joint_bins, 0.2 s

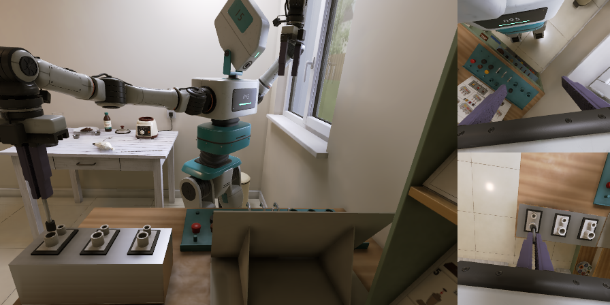R joints 67 106 -54 48 85 -105 -6, 136 -796 270, 0 1 -100, 77 63 1, 6. L joints 144 13 -88 74 -40 114 -107, 320 40 546, 0 0 -100, 0 100 0, 128. Torso joints 395. Base. Camera 720 -933 539, -54 78 -33, 81 59 5

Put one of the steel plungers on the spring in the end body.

127 127 130 124 126 128 125 1 128 128 128 128 128 128 128 255 128 128 128 128
